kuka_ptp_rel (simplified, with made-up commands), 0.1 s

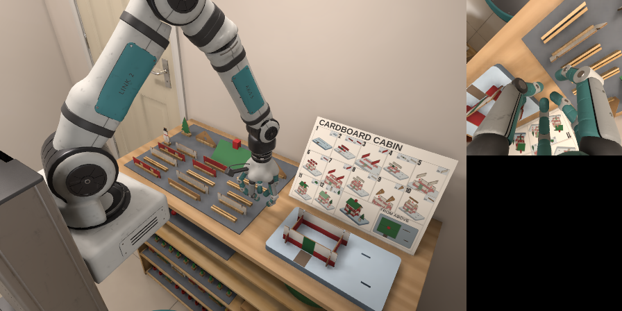R joints 23 33 120 2 25 -21, 476 -176 908, 3 0 -100, 100 -7 3, 19, tips 0 -16 146, 41 -13 147, 11 15 147, -11 15 146, -41 -13 147. Torso joints 760. Base. Camera -161 -499 1577, 67 45 -59, 55 -84 -1

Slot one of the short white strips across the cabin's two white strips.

PTP_REL {A1 -2.63, A2 0.02, A3 1.34, A4 -0.30, A5 -0.94, A6 2.91}
GRIP(18.9)
